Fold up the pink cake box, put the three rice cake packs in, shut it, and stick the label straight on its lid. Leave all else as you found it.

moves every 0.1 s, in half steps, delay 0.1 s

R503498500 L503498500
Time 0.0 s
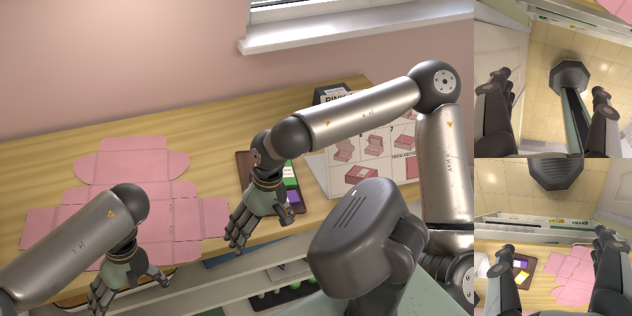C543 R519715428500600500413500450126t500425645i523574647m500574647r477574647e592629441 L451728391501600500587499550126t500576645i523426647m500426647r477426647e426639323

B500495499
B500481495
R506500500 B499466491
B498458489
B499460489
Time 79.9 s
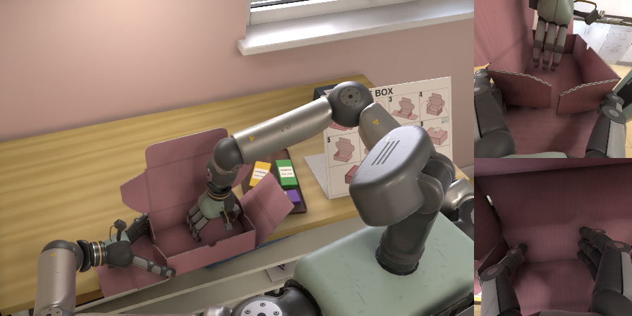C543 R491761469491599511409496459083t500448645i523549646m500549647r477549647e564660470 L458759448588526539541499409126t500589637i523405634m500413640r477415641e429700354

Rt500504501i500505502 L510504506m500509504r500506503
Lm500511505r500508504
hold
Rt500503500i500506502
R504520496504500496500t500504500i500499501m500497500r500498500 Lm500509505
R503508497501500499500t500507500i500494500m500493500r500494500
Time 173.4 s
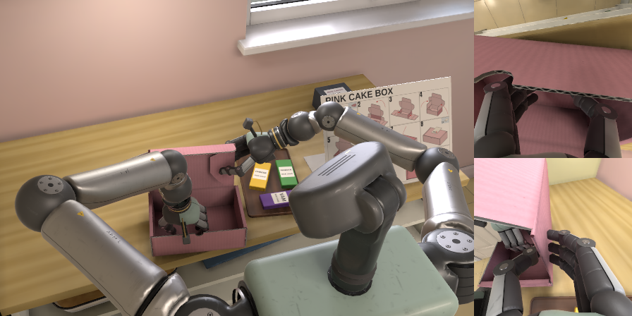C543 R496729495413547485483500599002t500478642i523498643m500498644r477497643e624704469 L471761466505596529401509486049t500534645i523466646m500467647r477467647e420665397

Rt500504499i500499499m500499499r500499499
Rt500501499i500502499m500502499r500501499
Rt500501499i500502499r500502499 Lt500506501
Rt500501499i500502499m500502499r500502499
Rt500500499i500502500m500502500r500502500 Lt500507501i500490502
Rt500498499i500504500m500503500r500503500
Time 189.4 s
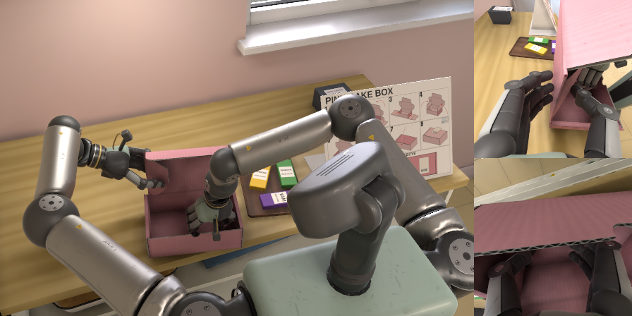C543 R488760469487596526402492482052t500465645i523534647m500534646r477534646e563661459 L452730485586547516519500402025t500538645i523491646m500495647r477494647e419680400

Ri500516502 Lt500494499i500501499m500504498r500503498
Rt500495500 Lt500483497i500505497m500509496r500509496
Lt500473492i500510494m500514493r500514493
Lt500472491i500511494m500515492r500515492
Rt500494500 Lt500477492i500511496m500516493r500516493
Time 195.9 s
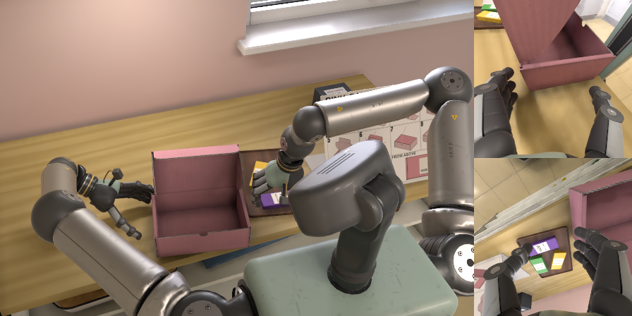C543 R530735474489598519401488501068t500456645i523542647m500542646r477542646e609644461 L442756472584553491489500401123t500571645i523430647m500430646r477431646e421681403

R482516607490516491500e437518511 L503498500
R477518616490516491500e421524510
R479518617491514492500e411528507
R481514603495512493500e412532503
R484510587497510495500
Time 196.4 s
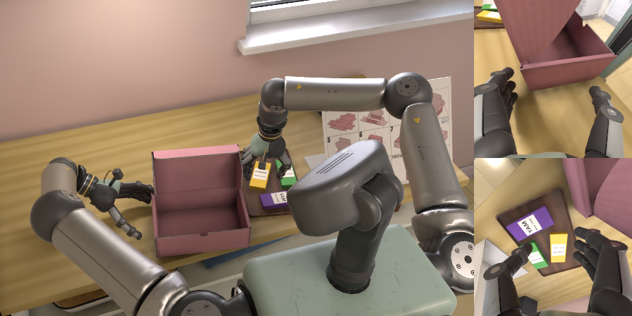C543 R524741503499600509401498516068t500456645i523542647m500542646r477542646e592650463 L442756472584553491489500401123t500571645i523430647m500430646r477431646e421681403

R491506559498506496500
R496502529
R501498508
hold
hold
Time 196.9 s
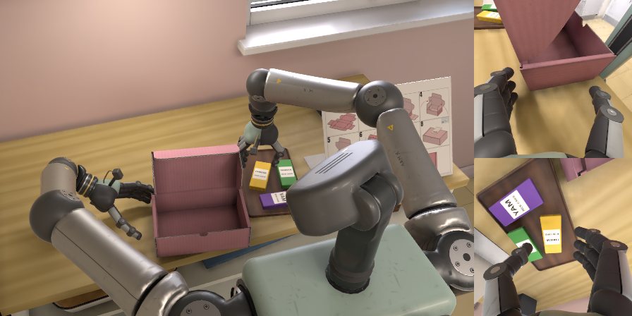C543 R522742514502600507402500520068t500456645i523542647m500542646r477542646e578655463 L442756472584553491489500401123t500571645i523430647m500430646r477431646e421681403

hold
R501500499
Rt500501500m500499500r500499500
R503504503
R505514510t500507500i500496500m500496500r500496500
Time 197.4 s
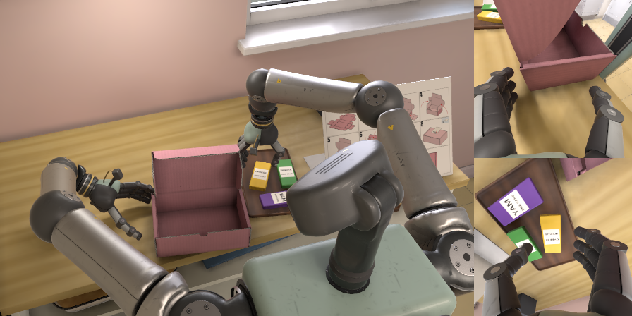C543 R522742514502600507402500520068t500457645i523542647m500542646r477542646e578655463 L442756472584553491489500401123t500571645i523430647m500430646r477431646e421681403

R507526519t500502500i500498500m500498500r500498500
R509536526t500504500i500498500m500498500r500498500
R506540524t500499500i500499500
R504540517
R505540510t500499500
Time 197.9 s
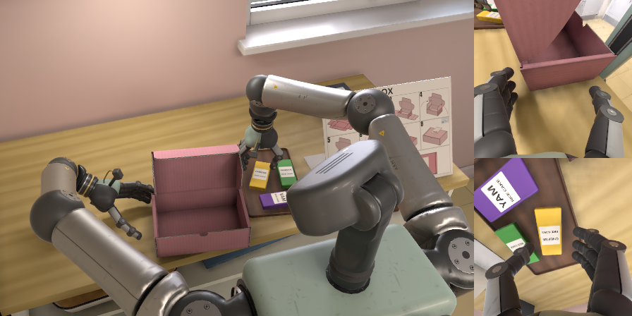C543 R522751520502600507402500520062t500460645i523540647m500540646r477540646e575661464 L442756472584553491489500401123t500571645i523430647m500430646r477431646e421681403

R504538501
R503530497
R503522497
R504512498
hold
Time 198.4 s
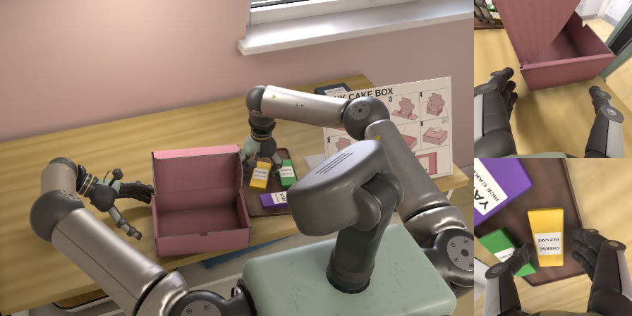C543 R522760521502600507402500520063t500459645i523540647m500540646r477540646e574667466 L442756472584553491489500401123t500571645i523430647m500430646r477431646e421681403

hold
R503498497
hold
hold
R505498497
R507498495
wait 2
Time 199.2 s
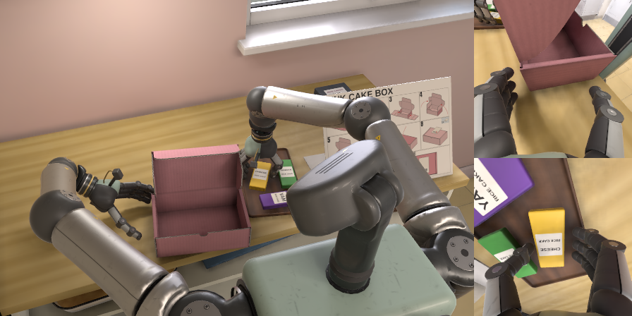C543 R523760521502600507402500520063t500459645i523540647m500540646r477540646e575667466 L442756472584553491489500401123t500571645i523430647m500430646r477431646e421681403

hold
R504500498t500504500i500496500m500496500r500496500
R505500497t500507500i500493500m500493500r500493500
R508500497t500511500i500490500m500490500r500490500
R508500497t500512500i500489500m500489500r500489500
Rt500512500i500488500m500488500r500488500
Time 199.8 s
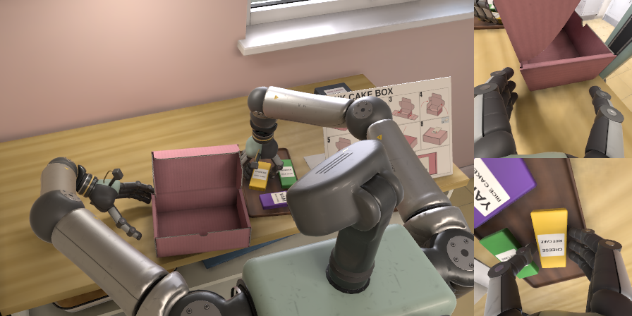C543 R524760521502600507402500520049t500466645i523532647m500532646r477532647e576667466 L442756472584553491489500401123t500571645i523430647m500430646r477431646e421681403

Rt500501500i500499500m500499500r500499500
Rt500505498i500499499m500500499r500500499
Rt500510497i500498499m500499499r500498499
Rt500513497i500495499m500496499r500496499
Rt500511497m500495499r500495499
R503496497t500511498i500493499m500493499r500493499
R503488497
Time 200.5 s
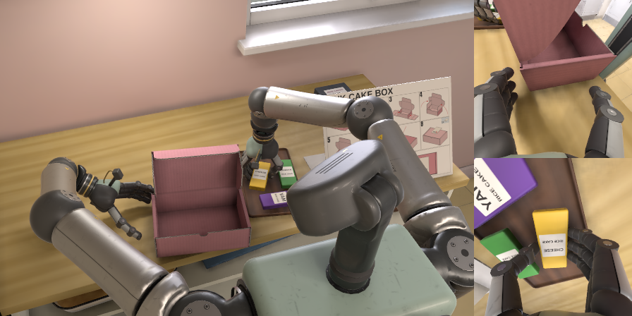C543 R524761521502600507402500520043t500470645i523530647m500531646r477530647e576667467 L442756472584553491489500401123t500571645i523430647m500430646r477431646e421681403

R504476498500502500500
R504460498r500494499
R503450497
R502448494e492472488
R505452486500498500500e501472490
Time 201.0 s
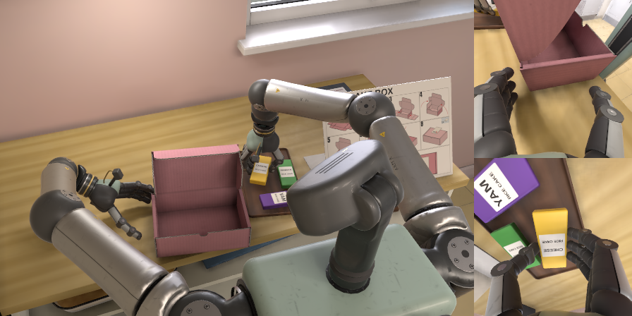C543 R524753521502600507402500521042t500469645i523530647m500529646r477529647e577663466 L442756472584553491489500401123t500571645i523430647m500430646r477431646e421681403

R517458451500492500500e543468500
R527464415501488501500e578462505
R534466389504484501500e589458499
R535470373504482501500e579456490
R527474369503482500500e560458484
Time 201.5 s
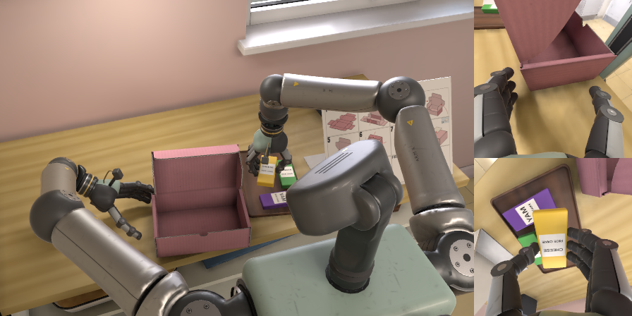C543 R528742505501600510401499512042t500469645i523530647m500529646r477529647e592652465 L443756472584553491489500401123t500571645i523430647m500430646r477431646e421681403

R515478377503482500500e536466484
R500482388501484499500e512476487
R485486399501486499500e483466480
R464488420501486499500e457464476
R443490444503484500500e439478481
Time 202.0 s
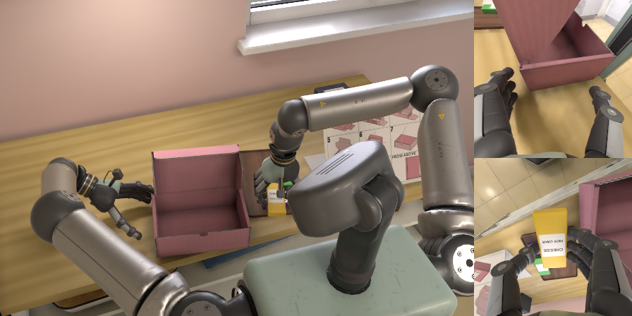C543 R530737473499599514400499496042t500469645i523530647m500529646r477529647e601641459 L442756472584553491489500401123t500571645i523430647m500430646r477431646e421681403

R423494461503484500500e424494486
R407496469503484500500e408500483
R399498475501488501500e404506479
R401498482501494501500e405510475
R402500493e405518472
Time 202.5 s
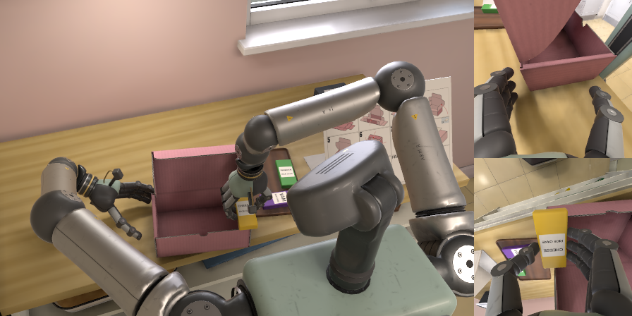C543 R508735463497599517402500483042t500469645i523530647m500529646r477529647e579638454 L442756472584553491489500401123t500571645i523430647m500430646r477431646e421681403

R394502502e400524465
R399502509
R409500513
R434500511
R463500505
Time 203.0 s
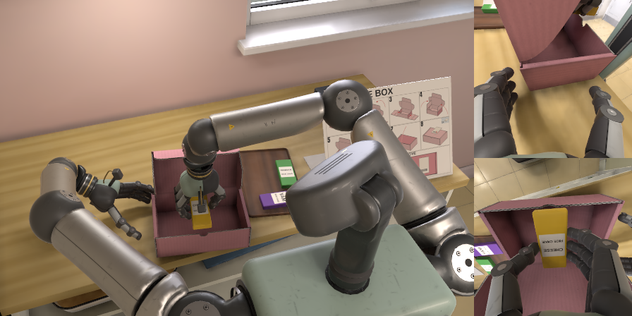C543 R480736464498599516402501482042t500469645i523530647m500529646r477529647e554644444 L442756472584553491489500401123t500571645i523430647m500430646r477431646e421681403

R486498504503500503500
hold
hold
hold
R499516507
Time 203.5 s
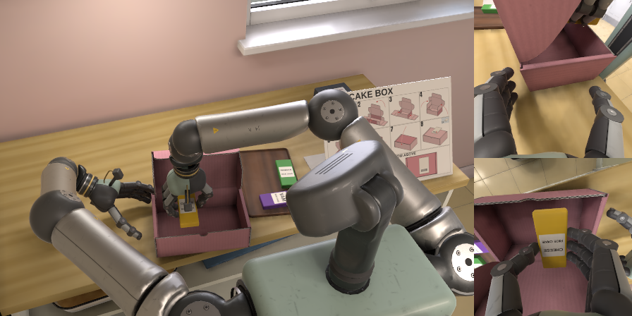C543 R474736465497598517402500482042t500469645i523530647m500529646r477529647e549647441 L443756472584553491489500401123t500571645i523430647m500430646r477431646e421681403

R497534519
R497548519
R499554513
R502556504
R503552500
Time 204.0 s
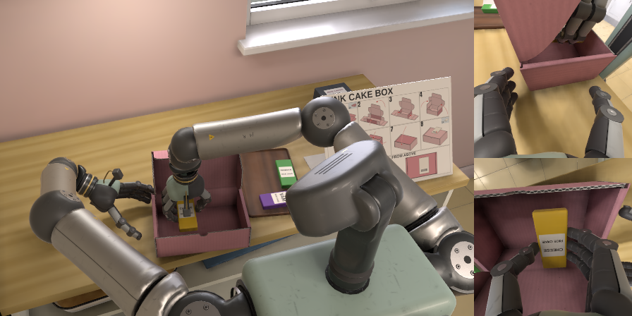C543 R473747469497599517402500482042t500469645i523530647m500529646r477529647e546653444 L442756472584553491489500401123t500571645i523430647m500430646r477431646e421681403

R503544500501498501500
R503532500
R504524498
R503518497
R503512497
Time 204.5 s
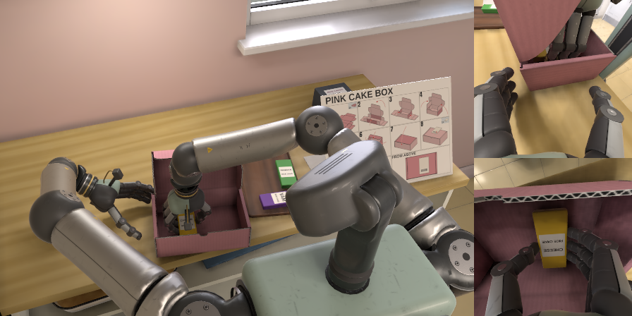C543 R473758469497598517402500482042t500469645i523530647m500529646r477529647e545660446 L442756472584553491489500401123t500571645i523430647m500430646r477431646e421681403

hold
R504500498
hold
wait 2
R501496499t500506499i500497500m500497500r500497500
R501494499t500501500i500499500m500499500r500500499
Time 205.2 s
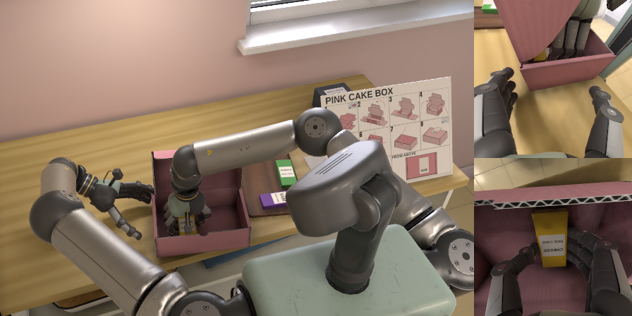C543 R473760469497598517402500482042t500469645i523529647m500529646r477529647e545661446 L442756472584553491489500401123t500571645i523430647m500430646r477431646e421681403

R503494500t500499500i500501500m500501500r500501500
R504492498
R504484496t500499500i500501500m500501500r500501500
R504472493i500501500m500501500r500501500
R505454486t500495500i500505500m500505500r500505500
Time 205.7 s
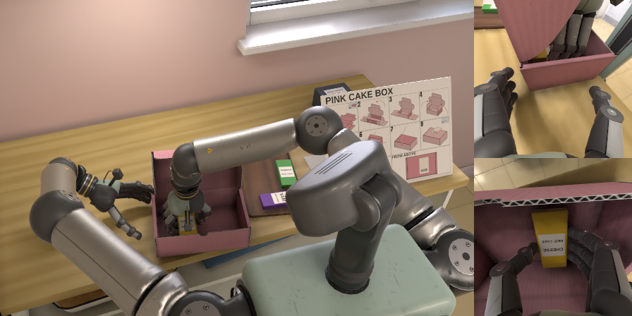C543 R473757469497598517402500482047t500467645i523531647m500531647r477531647e545660446 L442756472584553491489500401123t500571645i523430647m500430646r477431646e421681403

R507438480t500491500i500508500m500508500r500508500
R508430475t500489499i500509500m500509500r500509500
R508430473t500493500
R506442476
R510460480499502499500t500499500e502476486
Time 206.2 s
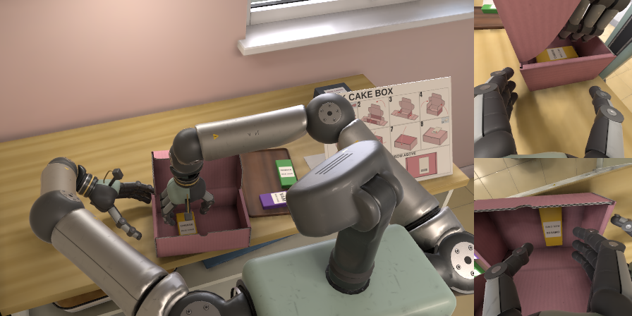C543 R474741463496598518402500481065t500457645i523540647m500540647r477540647e549651444 L442756472584553491489500401123t500571645i523430647m500430646r477431646e421681403

R523478486
R543488493500504500500
R572494500499508501500
R600496505499512501500
R618498508499512501500e599484548
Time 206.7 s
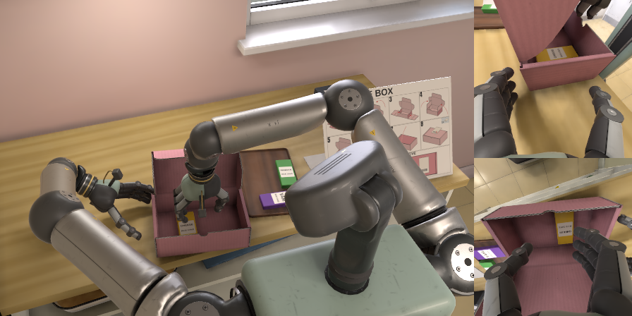C543 R486736461497598518401499486066t500457645i523541647m500541647r477541647e557645447 L442756472584553491489500401123t500571645i523430647m500430646r477431646e421681403

R628498512499512501500e609484543
R628496512499512501500e613490536
R627496513499512501500e614496528
R608498513499510501500e600500519
R593500516e586502512
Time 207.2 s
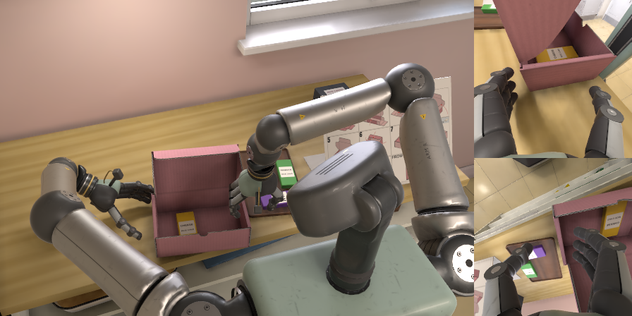C543 R519736465496598518400497497066t500457645i523541647m500541647r477541647e588641458 L442756472584553491489500401123t500571645i523430647m500430646r477431646e421681403

R572502527499502499500
R557504545497498497500
R546508572494496498500
R540510594494494498500
R535512611496492496500
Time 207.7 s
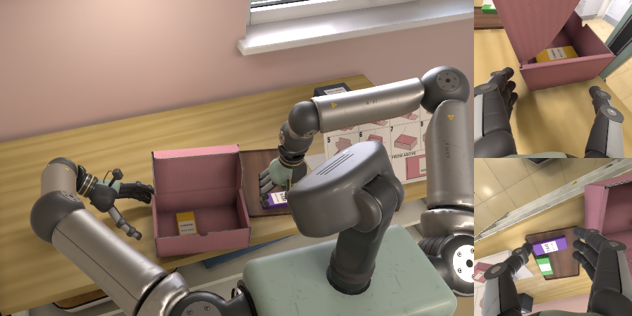C543 R536737478497599514400497497066t500457645i523541647m500541647r477541647e608644460 L442756472584553491489500401123t500571645i523430647m500430646r477431646e421681403

R530514617496492496500e492518512
R523514616494492498500e475516510
R516512605496492499500
R512508583497494497500
R508504560500496497500
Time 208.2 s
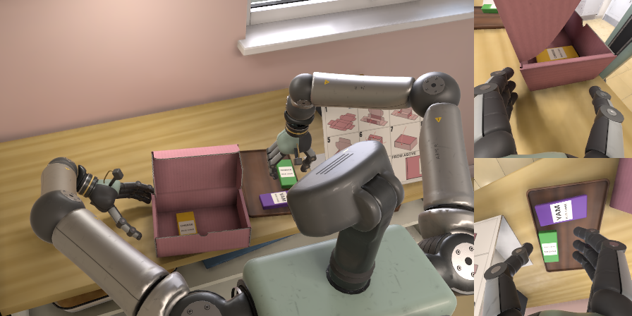C543 R542741508498600507401499489066t500457645i523541647m500541647r477541647e606649464 L442756472584553491490500401123t500571645i523430647m500430646r477431646e421681403

R506502532
R505500510
hold
hold
hold
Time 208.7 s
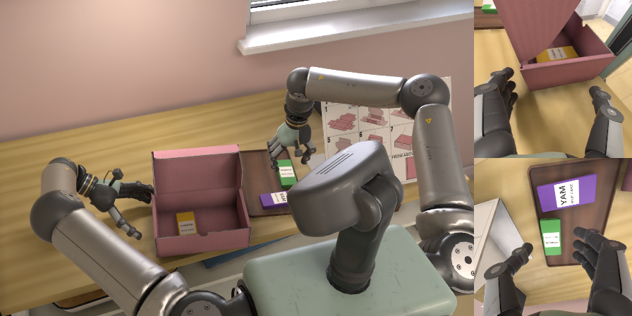C543 R543742514499600507401500488066t500457645i523541647m500541647r477541647e601651465 L442756472584553491489500401123t500571645i523430647m500430646r477431646e421681403

R501508508497498500500t500501500i500499500m500499500r500499500
R501518517494498500500t500504500i500498500m500498500r500498500
R502530525493500499500t500501500i500499500m500499500r500499500
R503538532493500499500
R502540528494500500500
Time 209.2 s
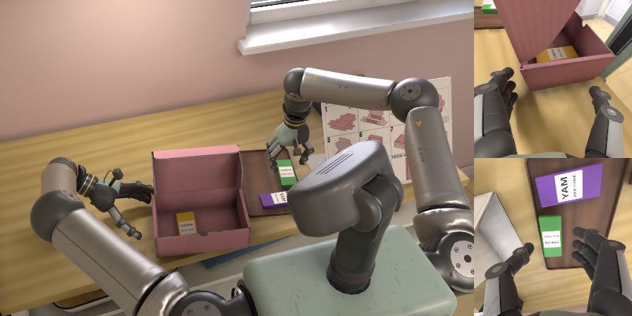C543 R543747519500600503401500488064t500459645i523540647m500540647r477540647e597654466 L442756472584553491489500401123t500571645i523430647m500430646r477431646e421681403

R501538520496500499500
R501534508
R501530501
R504524498
R504516498e499524507
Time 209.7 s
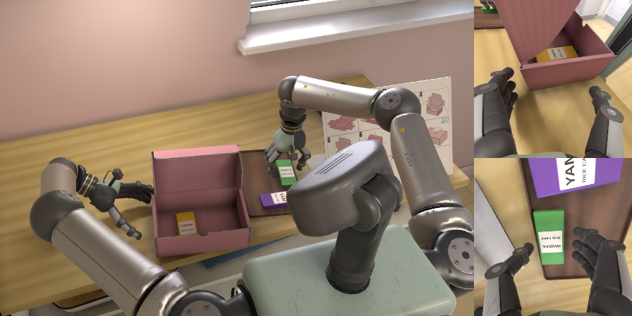C543 R543757523500600500401500488064t500458645i523540647m500540647r477540647e591662468 L442756472584553491489500401123t500571645i523430647m500430646r477431646e421681403

R503506497
R503502497499500501500
hold
hold
R491498495
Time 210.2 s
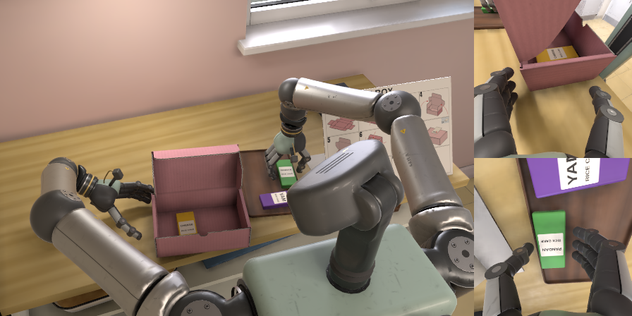C543 R543759523500600499401500488064t500458645i523540647m500540647r477540647e592665469 L442756472584553491489500401123t500571645i523430647m500430646r477431646e421681403

R478498494
R471498493
R468498493
R481500494
R496502496
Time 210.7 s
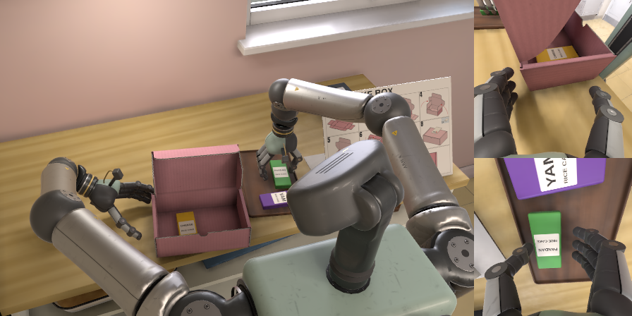C543 R536759522500600499401500488064t500458645i523540647m500540647r477540647e586666469 L442756472584553491489500401123t500571645i523430647m500430646r477431646e421681403

R503504497
R503506497
hold
hold
hold
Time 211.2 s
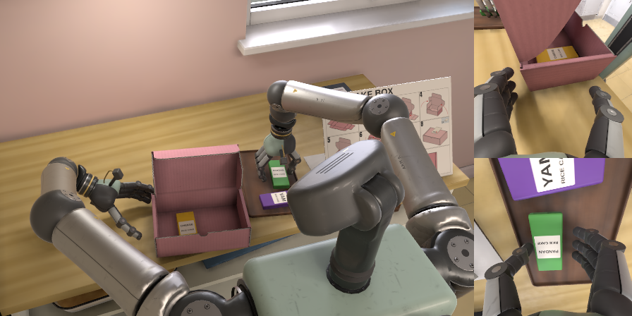C543 R536760522500600499401500488064t500458645i523540647m500540647r477540647e585667469 L442756472584553491489500401123t500571645i523430647m500430646r477431646e421681403

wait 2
Rt500502500i500498500m500498500r500498500
Rt500505500i500495500m500495500r500495500
Rt500508500i500492500m500491500r500491500
Rt500511500i500489500m500489500r500489500
Rt500512500i500488500m500488500r500488500
Rt500512500i500488500m500488500r500488500
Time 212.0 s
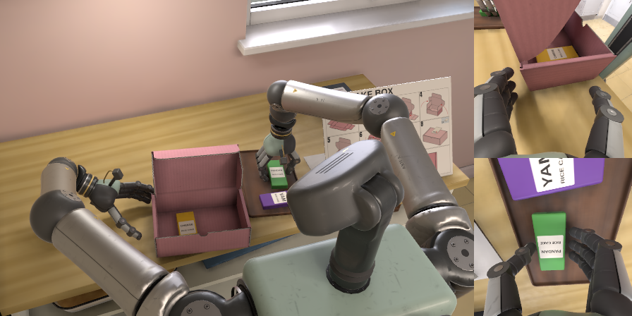C543 R536760522500600499401500488051t500464645i523533647m500533647r477532647e585667469 L442756472584553491489500401123t500571645i523430647m500430646r477431646e421681403

Rt500502500i500499500m500499500r500499500
R504500498t500506498i500498499m500499499r500499499
Rt500511497i500497498m500498498r500498498
Rt500513496i500494498m500495498r500495498
Rm500494499
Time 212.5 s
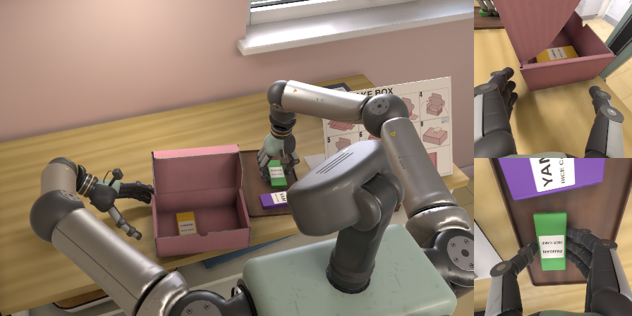C543 R536760522500600499401500488044t500467645i523530647m500529647r477529647e585667469 L442756472584553491489500401123t500571645i523430647m500430646r477431646e421681403

Ri500493499m500493499r500493499
hold
hold
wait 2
R503506497
R503510497
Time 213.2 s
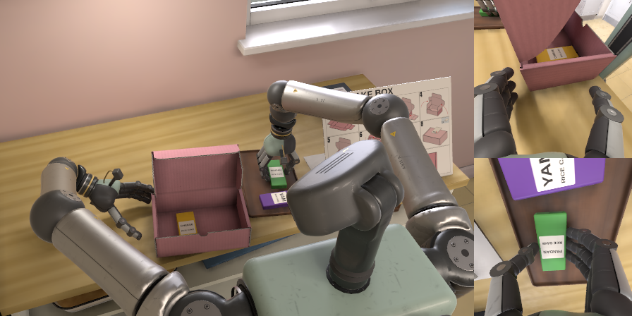C543 R536760522500600499401500488042t500469645i523529647m500528647r477528647e585667469 L442756472584553491489500401123t500571645i523430647m500430646r477431646e421681403

R503510497
R503508497
R503498497
R503486497
R503466497
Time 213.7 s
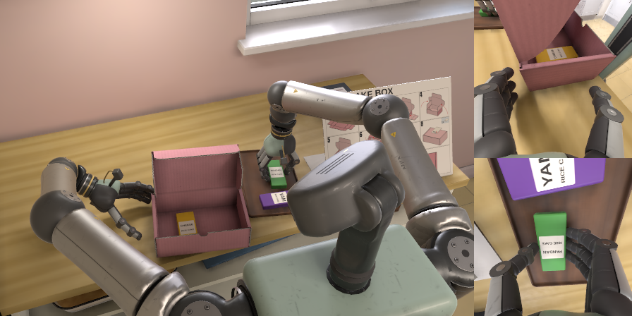C543 R536760522499600499401499488042t500468645i523529647m500528646r477528647e585667469 L442756472584553491489500401123t500571645i523430647m500430646r477431646e421681403

R503448497
R504444496
R502446491
R499456465503500500500
R496462429504498501500e546460493
